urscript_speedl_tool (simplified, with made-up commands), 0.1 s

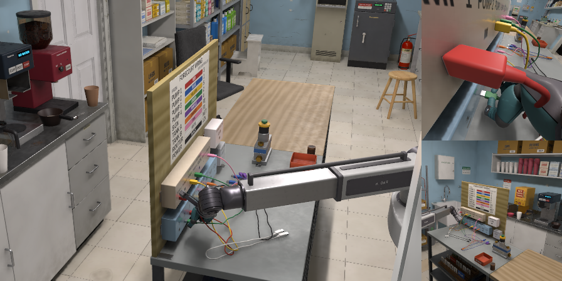R -49 967 1499, -45 88 14, 35 3 94, 0, tips 16 36 104, 19 58 104, 7 32 70, -8 28 64, -17 31 56. Base. Camera 1028, 1 40 92, 100 -2 0

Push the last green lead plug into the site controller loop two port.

speedl(in_tool([-0.033, 0.000, -0.016, 0.00, 0.00, 0.00]), a=5)
rq_move(255)
set_thumb([0.000, 0.000, 0.000])
set_index([0.000, 0.000, 0.000])
set_middle([0.000, 0.000, 0.000])
set_ring([0.000, 0.000, 0.000])
set_little([0.000, 0.000, 0.000])
set_base([0.000, 0.000, 0.00])
